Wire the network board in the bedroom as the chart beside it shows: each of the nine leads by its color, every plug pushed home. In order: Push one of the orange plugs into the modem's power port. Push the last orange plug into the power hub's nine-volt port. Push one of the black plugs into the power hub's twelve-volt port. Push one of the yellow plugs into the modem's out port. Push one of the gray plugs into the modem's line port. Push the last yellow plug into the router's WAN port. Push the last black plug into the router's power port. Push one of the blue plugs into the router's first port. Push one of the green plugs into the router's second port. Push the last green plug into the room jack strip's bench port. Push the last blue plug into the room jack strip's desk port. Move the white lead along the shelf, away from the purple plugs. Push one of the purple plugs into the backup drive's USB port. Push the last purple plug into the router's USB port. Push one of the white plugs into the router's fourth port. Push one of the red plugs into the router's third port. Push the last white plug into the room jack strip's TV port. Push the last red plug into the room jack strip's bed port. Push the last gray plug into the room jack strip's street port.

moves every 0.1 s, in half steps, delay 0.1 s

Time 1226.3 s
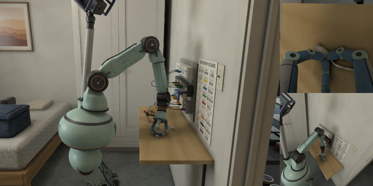C513 R529636543483580442522560577009t500485632i514504631m493503632e515502572

R501464502t500502500i496499499m504498498
R500458500t500502499i495499498m505498497
R499460498t500503499i495498497m506497496
R500470500t500503499i494498497m507497496
R500484500t500503499i493498496m508497495
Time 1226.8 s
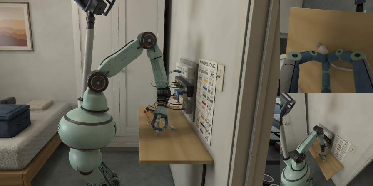C513 R529627543484580442522560577004t500489630i511504631m494502631e510495571

R500494500t500503499i492498496m509497495
R500498500t500504498i491497495m510496493
Ri490497495m511496493
Rt500505497i489496493m512495491
R494496506t500506497
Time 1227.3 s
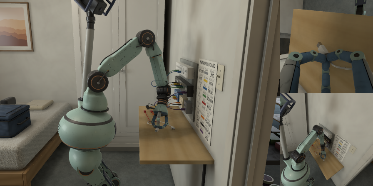C513 R529625543483580442522560577002t500490630i511504631m494502632e508494570

R481480518500496500500t500506496i488495492m513494490
R466462535500490500500t500507496i487495491m514494489
R452446554500486500500t500507495i486495490m515493488
R445436565498482501500t500508494i486494489m516493487
R448432570498478501500t500509494i485494488m516492486
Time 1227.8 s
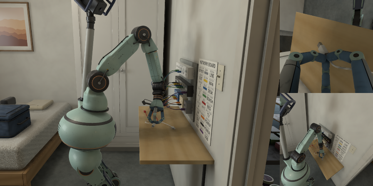C513 R522617550488580441517560578001t500491631i510503632m494502633e500486574

R453430574497474502500i484493488m517492486
R459430580492470503500t500510493i484493487m518491485
R464432586488464501500i483493487m518491484
R469438588486460500500t500511492i482492485m519491483
R474436587482458498500
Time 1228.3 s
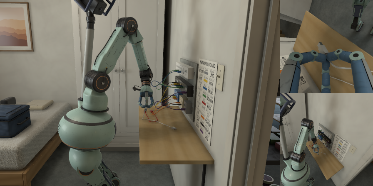C513 R511598571505576436496565576001t500491631i510503632m494502633e479474580

R478432586479458497500
R484426585481458496500
R494422578481462493500
R500418572483466492500
R508414569484468491500
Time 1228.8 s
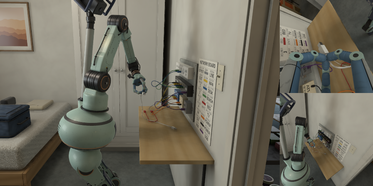C513 R507579593534564431473577558001t500491631i510503632m494502633e466471585

R513412566484468491500
R515410559486470490500
R516402549489474491500
R518396531493476493500
R519392514495478496500
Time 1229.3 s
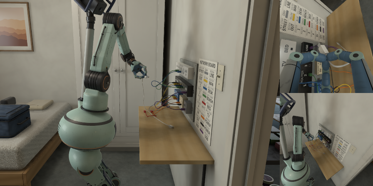C513 R510554610557552437465585539001t500491631i510503632m494502633e459468582

R521388506499480498500
R520392501499484498500
R519398500499486498500
R519406500499488498500
R516416499499492498500
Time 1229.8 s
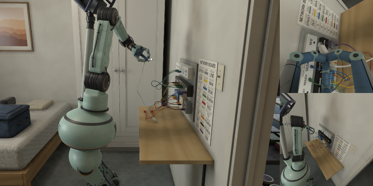C513 R515525612568551447460586532001t500491631i510503632m494502633e454463566

R514426500499494498500t500510493i483493487m518491485
R514438500499494498500t500511492i482492485m520490483
R512448499t500509494i485494489m517492487
R509456499499498498500t500508495i486494490m515493488
R507466500499498498500t500508494
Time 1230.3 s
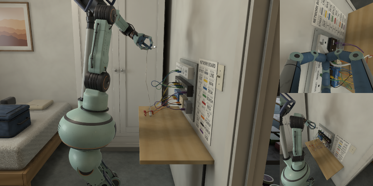C513 R519506612571551451458586529001t500491632i510503633m494502634e452461560

R506476501m516493487
R503484501
R503492501
hold
R500500500
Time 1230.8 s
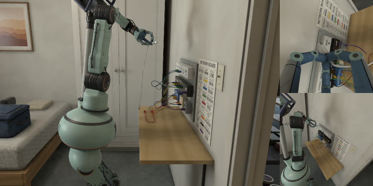C513 R521500612572550451459587528001t500491632i510503633m494502634e452461559

hold
hold
hold
hold
hold
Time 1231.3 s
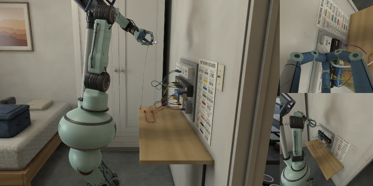C513 R521500612572550451459587528001t500491632i510503633m494502634e452461559

hold
hold
hold
hold
hold
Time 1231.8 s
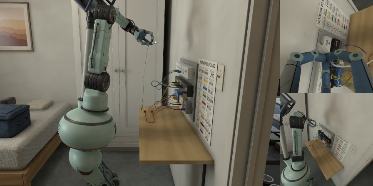C513 R521500612572550451459587528001t500491632i510503633m494502634e452461559

hold
hold
hold
hold
hold
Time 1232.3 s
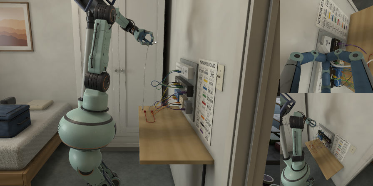C513 R521500612572550451459587528001t500491632i510503633m494502634e452461559

hold
hold
hold
hold
hold
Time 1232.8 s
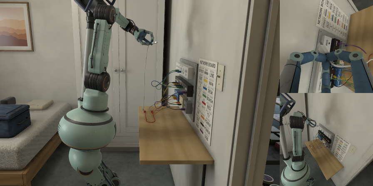C513 R521500612572550451459587528001t500491632i510503633m494502634e452461559

hold
hold
hold
hold
hold
